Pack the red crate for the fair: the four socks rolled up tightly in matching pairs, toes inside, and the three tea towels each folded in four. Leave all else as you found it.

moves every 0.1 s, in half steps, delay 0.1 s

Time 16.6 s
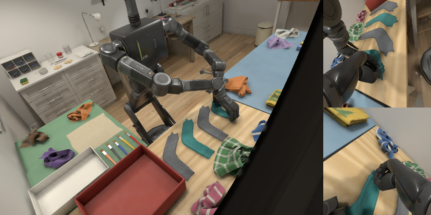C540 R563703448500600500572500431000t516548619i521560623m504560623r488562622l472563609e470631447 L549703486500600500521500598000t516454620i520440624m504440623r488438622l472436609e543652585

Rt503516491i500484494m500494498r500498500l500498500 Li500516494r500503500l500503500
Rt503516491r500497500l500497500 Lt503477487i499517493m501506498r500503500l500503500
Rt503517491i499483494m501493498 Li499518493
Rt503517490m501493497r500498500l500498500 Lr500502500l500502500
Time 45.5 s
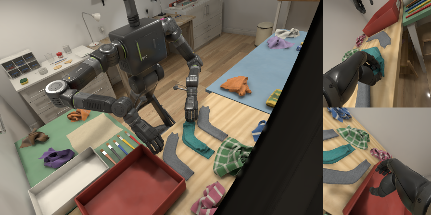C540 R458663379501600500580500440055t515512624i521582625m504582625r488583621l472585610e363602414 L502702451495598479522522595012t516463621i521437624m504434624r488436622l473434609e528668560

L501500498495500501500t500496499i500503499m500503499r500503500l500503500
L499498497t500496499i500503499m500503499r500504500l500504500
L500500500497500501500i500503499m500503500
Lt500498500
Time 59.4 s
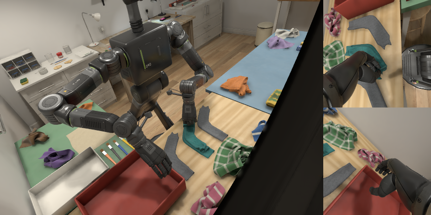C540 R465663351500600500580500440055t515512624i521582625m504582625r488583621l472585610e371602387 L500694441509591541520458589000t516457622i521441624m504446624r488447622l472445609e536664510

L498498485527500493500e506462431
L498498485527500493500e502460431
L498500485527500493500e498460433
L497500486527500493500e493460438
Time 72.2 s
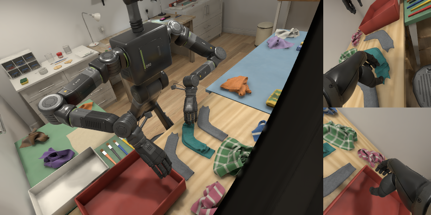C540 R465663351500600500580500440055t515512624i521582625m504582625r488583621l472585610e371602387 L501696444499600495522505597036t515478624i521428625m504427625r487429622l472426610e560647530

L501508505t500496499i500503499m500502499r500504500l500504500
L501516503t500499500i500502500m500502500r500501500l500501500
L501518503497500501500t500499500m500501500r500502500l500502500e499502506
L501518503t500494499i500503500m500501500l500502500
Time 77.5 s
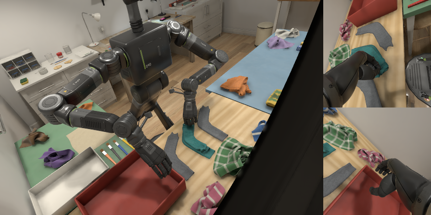C540 R465663351500600500580500440055t515512624i521582625m504582625r488583621l472585610e371602387 L500697441504598518522481596000t515449622i521441624m504446625r487447622l473445609e558645514

L496488479533500492500
L496490479533500492500
L496492484532500494500
L496494484532500494500
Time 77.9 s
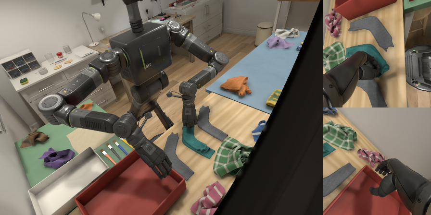C540 R465663351500600500580500440055t515512624i521582625m504582625r488583621l472585610e371602387 L500695437509591540520459589000t515449622i521441624m504446624r487447622l473445609e555641499

L496496484532500494500
L494498483530500492500
L495500481530500492500
L495502481527502493500
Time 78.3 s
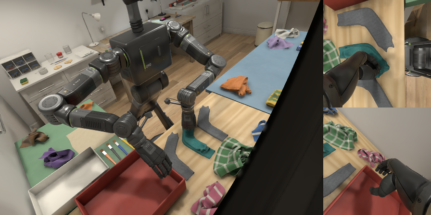C540 R465663351500600500580500440055t515512624i521582625m504582625r488583621l472585610e371602387 L499694434513579560518438577000t515449622i521441624m504447624r487447622l473445609e548638486

L497504482527502493500
L497506482526500492500
L495508481526500492500
L494510480527500493500
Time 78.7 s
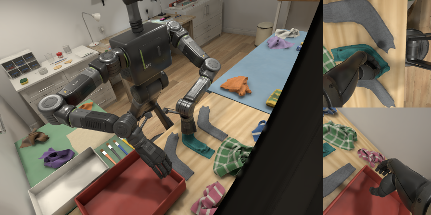C540 R465663351500600500580500440055t515512624i521582625m504582625r488583621l472585610e371602387 L498695430517564575514423562000t515449622i521441624m504447624r487447622l473445609e538636475

L494512480526500495500
L496512484525500494500
L498508492
L498502499504500498500
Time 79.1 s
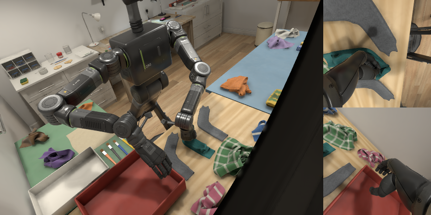C540 R465663351500600500580500440055t515512624i521582625m504582625r488583621l472585610e371602387 L497697426520547586511412546000t515449622i521441624m504447624r487447622l473445609e523634465

hold
hold
L501498503
hold
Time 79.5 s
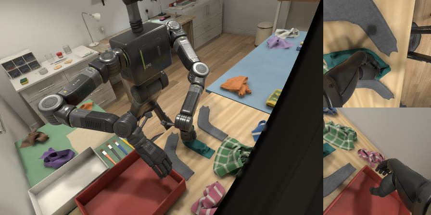C540 R465663351500600500580500440055t515512624i521582625m504582625r488583621l472585610e371602386 L497698426520547586510411545000t515449622i521441624m504447624r487447622l473445609e521634465

hold
L499498502
hold
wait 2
L499496495492500502500
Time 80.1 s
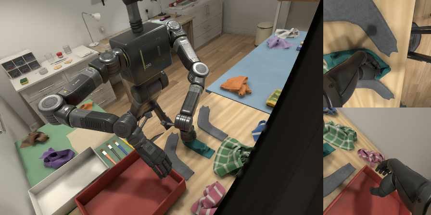C540 R465663351500600500580500440055t515512624i521582625m504582625r488583621l472585610e371602387 L497698426520547586510412545000t515449622i521441624m504447624r487447622l473445609e521634464

L497496486484500504500
L497494482481500505500
L499494483481500505500
L499494483482500503500
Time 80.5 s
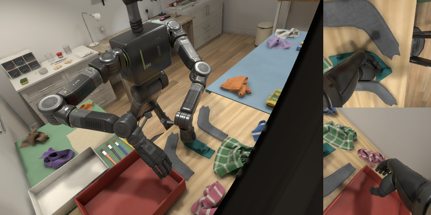C540 R465663351500600500580500440055t515512624i521582625m504582625r488583621l472585610e371602387 L496697423519556581513417555000t515449622i521441624m504447624r487447622l473445609e524634465

L497496482482500503500
L497496482481500505500
L497496482481500505500
L498496485483500506500
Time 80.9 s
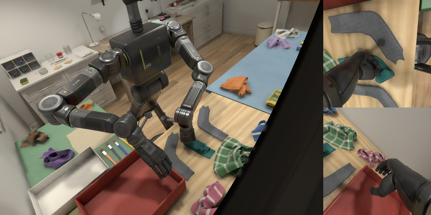C540 R465663351500600500580500440055t515512624i521582625m504582625r488583621l472585610e371602387 L495697418517567572515426566000t515449622i521441624m504447624r487447622l473445609e527634467

L496496484481500505500
L498500485476500504500t501499499i500504499m501499500r500498500l499498500e522500513
L498506487471500506500t501510501i500501500m500496500r500495500l499495500
L497508489467500508500t500516503i500499501m500493501r500493500l500493500
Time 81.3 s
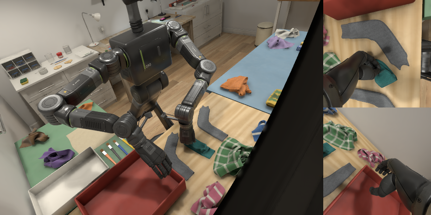C540 R465663351500600500580500440055t515512624i521582625m504582625r488583621l472585610e371602387 L495698413515578560518438576000t515450622i521441625m504446624r487446622l472444609e531634469

L496508491467500508500t500513503i500501501m500496501r500497500l500496500
L499504497464500509500t500511502i500497501m500495501r500496500l500495500
L501498503464498509500i500498500m500498500l500498500
L501496505464498509500t500505500i500496500m500497500r500496500l500497500
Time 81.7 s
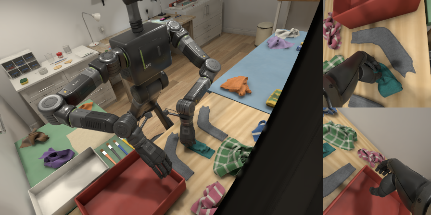C540 R465663351500600500580500440055t515512624i521582625m504582625r488583621l472585610e371602387 L494700411509592539521460589010t515465625i521441626m504440625r487440622l472438609e539638477

L500496507462500510500t500502500i500499500m500499500r500499500l500499500
L500496507462500510500t500502500i500498500m500498500r500498500l500498500
L500496507462500510500t500502500i500498500m500498500r500498500l500498500
L500498507463500508500i500497500m500497500r500497500l500497500
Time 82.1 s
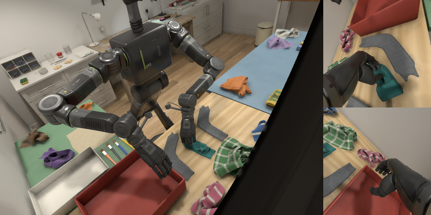C540 R465663351500600500580500440055t515512624i521582625m504582625r488583621l472585610e371602387 L494700410503599512522488597015t515468625i521438625m504438625r487437622l472435609e546643489

L501498505465500507500t500502500m500498500
L501498505478500505500
hold
hold
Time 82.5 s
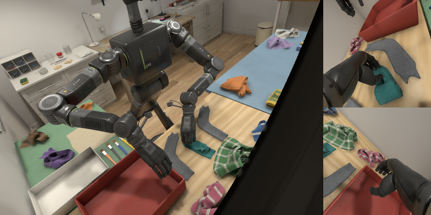C540 R465663351500600500580500440055t515512624i521582625m504582625r488583621l472585610e371602387 L494699411498600492522508597020t515471625i521436625m504436625r487435622l472433609e549649500

L500498500
hold
hold
Rt505502501i500504500m500501500
Rt529516499i501516499m500512502r500505500
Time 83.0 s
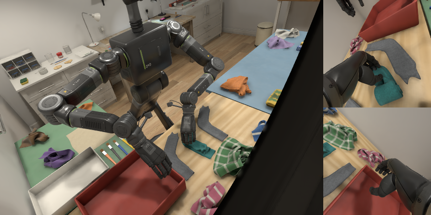C540 R465663351500600500580500440055t515512624i521582625m504582625r488583621l472585610e371602387 L494699410498600492522508597020t515471625i521436625m504435625r487435622l472433609e549649500

Rt550540487i503536491m500537499r499515500l497508497
Rt550561469i504547481m500557487r497538494l493520491
Rt523571456i504543475m501552480r496552480l490530484
Rt491559460r496544477l491528481
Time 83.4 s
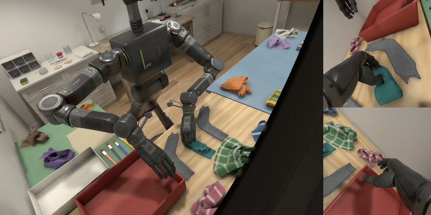C540 R465663351500600500580500440056t563545614i524616618m504617625r487600622l470593607e371602387 L494699410498600492522508597020t515471625i521436625m504435625r487435622l472433609e549649500

Rt482535476i502511489
Rt486513492i501505495m500508492r499509491
Rt495503498l499503496
Rt498501500l499502497
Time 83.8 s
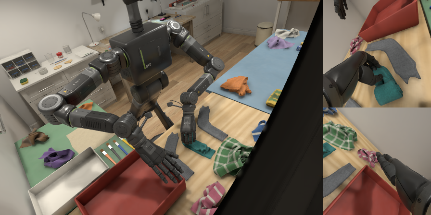C540 R465663351500600500580500440027t558603574i526642598m505649607r483643599l461620588e371602387 L494699410498600492522508597020t515471625i521436625m504435625r487435622l472433609e549649500

R502496504502502497500
R507496509507506492500i500501499
R509494512513510489500i500501498l500501499
R513492517518514485500
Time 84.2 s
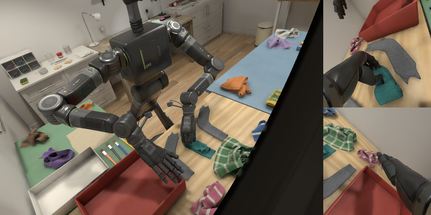C540 R466663351503600502579499438030t556604574i527644597m505653602r483644597l460622585e370602387 L494699410498600492522508597020t515471625i521436625m504435625r487435622l472433609e549649500

R516490519523518481500
R520486521529522475500i500501498
R523480523534528471500i500501498
R529474529543532467500
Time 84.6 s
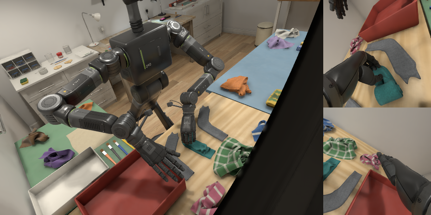C540 R470661356518597518570500429029t556604574i526642599m505653602r483644597l460623585e369603387 L494699410498600492522508597020t515471625i521436625m504435625r487435622l472433609e549649500

R535468535552534464500
R538460534558534462500
R539454535562536463500e491492504
R538448534567536463500
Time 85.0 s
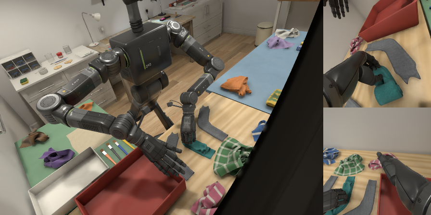C540 R478654363548577542552513416028t556604574i526641600m505653602r483644597l460623585e368603388 L494699410498600492522508597020t515471625i521436625m504435625r487435622l472433609e549649500

R536442526572538462500
R534438518579540461500
R528434508584544462500
R524434496590546463500
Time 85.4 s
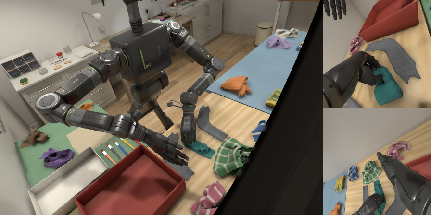C540 R487641368578532553536546419028t556604574i526641600m504653602r483644597l460623585e367602389 L494699410498600492522508597020t515471625i521436625m504435625r487435622l472433609e549649500

R518436483594546463500
R509444470597548463500
R500454461601550465500
R493464454603550464500
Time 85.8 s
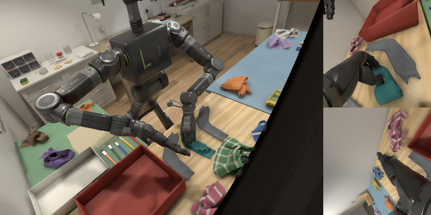C540 R491626363594479526531583454028t556604574i526641600m504653602r483644597l460623585e366602390 L494699410498600492522508597020t515471625i521436625m504435625r487435622l472433609e549649500

R486476450605548465500
R482492452603546469500
R481506458599544471500
R478518466596544472500e498500503
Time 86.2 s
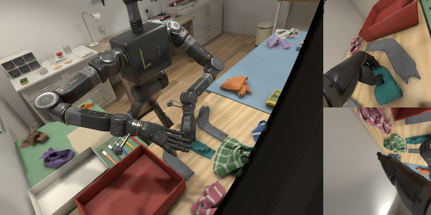C540 R487621350584459466547588509028t556604574i526641600m504653602r483645597l460623585e365601391 L494699410498600492522508597020t515471625i521436625m504435625r487435622l472433609e549649500

R476532474594542475500e495506504
R474544482595542478500
R475546492594542480500
R475554503590540482500
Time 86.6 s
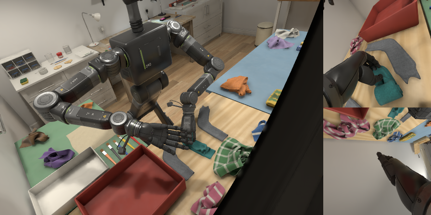C540 R481628342560486421570557543028t556604574i526641600m504653602r483645597l460623585e364601391 L494699410498600492522508597020t515471625i521436625m504435625r487435622l472433609e549649500

R473558514586540484500
R474558524584540488500
R475556534582538488500
R477552542578536491500
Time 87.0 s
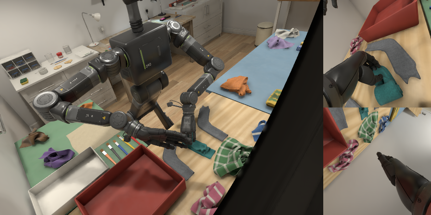C540 R474643343535537414588517544028t556604574i526641600m504653602r483645597l460623585e364601391 L494699410498600492522508597020t515471625i521436625m504435625r487435622l472433609e549649500

R478548548573534495500
R482542552569532497500
R486538555564530499500
R486530555558528500500
